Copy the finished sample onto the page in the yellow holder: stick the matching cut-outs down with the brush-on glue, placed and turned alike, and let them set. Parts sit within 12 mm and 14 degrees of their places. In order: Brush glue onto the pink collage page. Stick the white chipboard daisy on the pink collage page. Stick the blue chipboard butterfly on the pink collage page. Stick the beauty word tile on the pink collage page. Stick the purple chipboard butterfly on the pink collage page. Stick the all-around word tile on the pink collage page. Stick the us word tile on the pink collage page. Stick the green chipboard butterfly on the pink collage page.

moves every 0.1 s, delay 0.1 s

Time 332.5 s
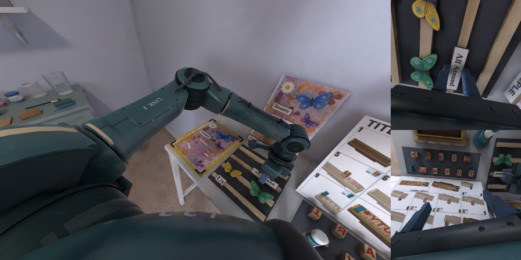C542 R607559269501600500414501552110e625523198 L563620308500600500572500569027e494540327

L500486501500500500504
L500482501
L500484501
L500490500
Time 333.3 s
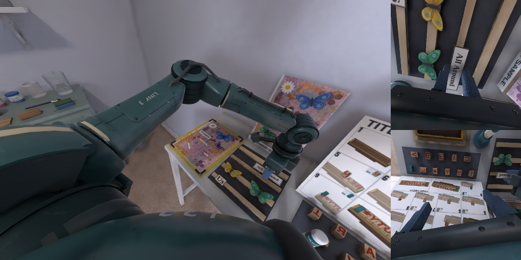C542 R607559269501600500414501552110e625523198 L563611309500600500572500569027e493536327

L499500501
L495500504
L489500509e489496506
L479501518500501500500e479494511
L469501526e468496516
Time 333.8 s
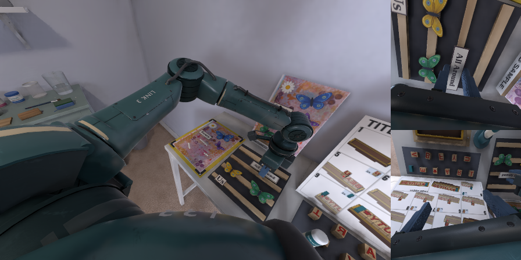C542 R607559269501600500414501552110e625523198 L559611311500600500572500569027e491535329

L462501532e459497518
L459502534500501501500e459496515
L458502536
L458501535500501500500
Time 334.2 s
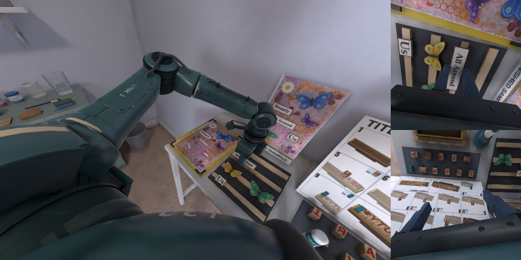C542 R607559269501600500414501552110e625523198 L543612325500600500573500568027e475533335

L458501535500501500500
L459502534e460498504
L459502535500501501500
L459501535
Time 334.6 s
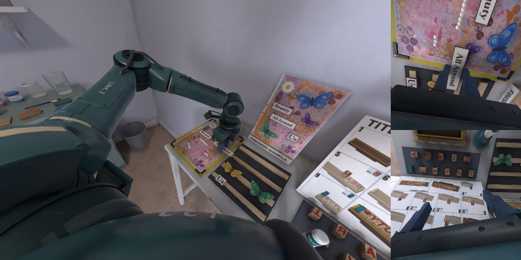C542 R607558269501600500414501552110e625523198 L525612340500600500574500567027e456533339

L461502533500501500500
L465504529
L475510521
L485516513e492503499
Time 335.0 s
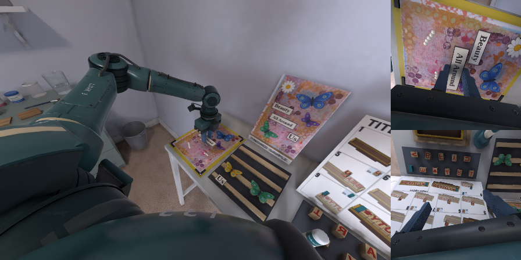C542 R607558269501600500414501552110e625523198 L509613353500600500575500566027e440534338

L494517506e499503500
L499514502501501500500
L500509500
L500503500500500500500
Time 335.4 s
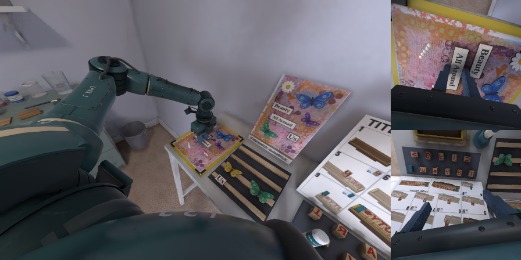C542 R607558269501600500414501552110e625523198 L506620355500600500576500565027e439536338

hold
hold
L500500500500500500510
L500500500500500500506
hold
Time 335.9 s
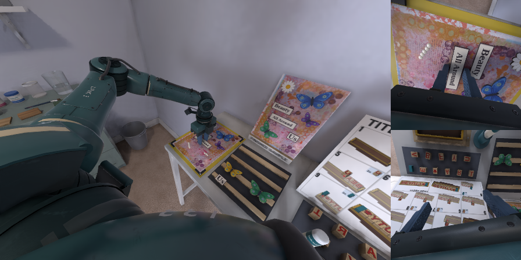C542 R607558269501600500414501552110e625523198 L506620356500600500575500566035e439537338

hold
L500497500
L500491500
L501482496
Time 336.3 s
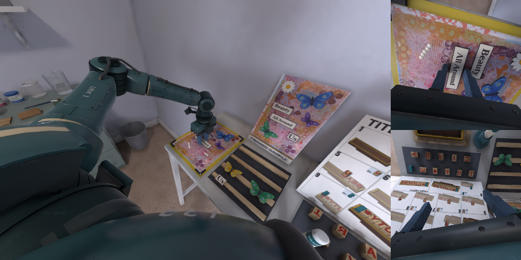C542 R607558269501600500414501552110e625523198 L506619355500600500575500566033e439537338

L504474487
L508475474500499500505
L512487460
L514497451500499500500e513491501
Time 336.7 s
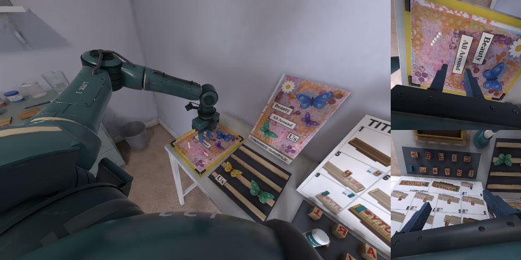C542 R607558269501600500414501552110e625523198 L509610348500600500575500566038e438533338

L515500448499499500500e518493502
L515500448499498500500
L516500448
L515500451500499500500
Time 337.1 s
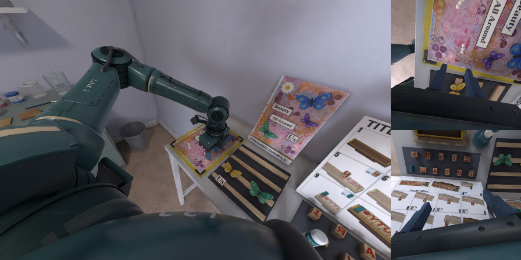C542 R607559269501600500414501552110e625523198 L515611326500600500573500568038e444531338

L514500454500499500500
L510500463499499500500e524496499
L507500475499499500500e519496498
L504500487e510499499
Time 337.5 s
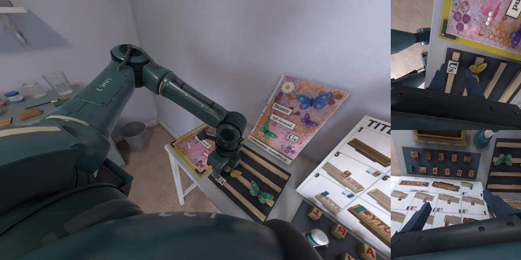C542 R607559269501600500414501552110e625523198 L521610308500600500573500569038e456530339

hold
hold
hold
L500505500
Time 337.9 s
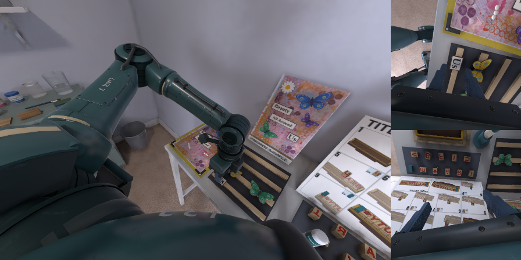C542 R607559269501600500414501552110e625523198 L522610306500600500572500569038e459530338

L500510500
L500515501
L500518501
L500517501
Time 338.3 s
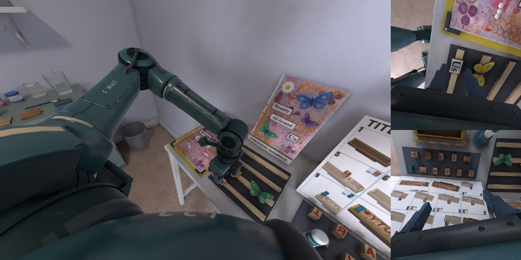C542 R607559269501600500414501552110e625523198 L522615307500600500572500569038e459532338

L499512500
L500506500
L500502500
hold
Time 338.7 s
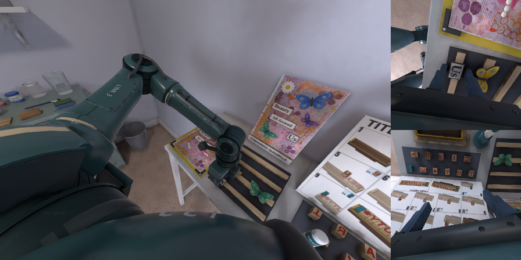C542 R607559269501600500414501552110e625523198 L521619307500600500572500569038e460535339

L500500500500500500484
hold
hold
hold
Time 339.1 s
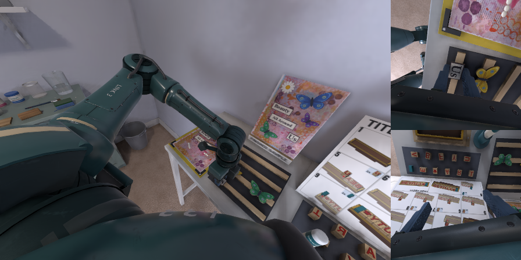C542 R607559269501600500414501552110e625523198 L521619307500600500572500569028e460535339

L500499500
L500496500500500500493
L500492501500500500504
L500486501
L500482500
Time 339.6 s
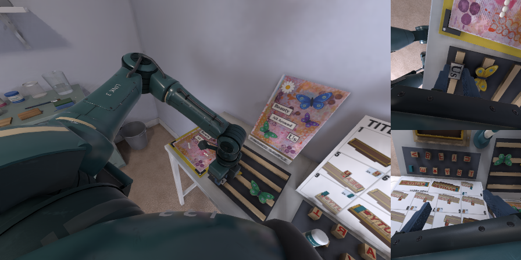C542 R607559269501600500414501552110e625523198 L521618307500600500572500569027e460534339

L500485500
L500490500
L500495500
L500498500
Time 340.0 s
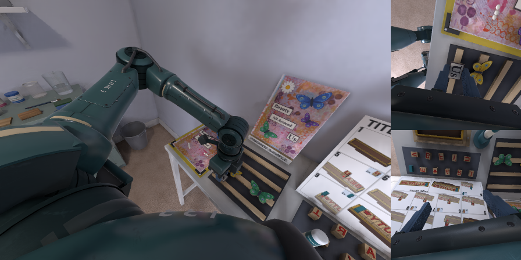C542 R607559269501600500414501552110e625523198 L521612307500600500572500569027e458531338

hold
hold
L498500505
L495501512
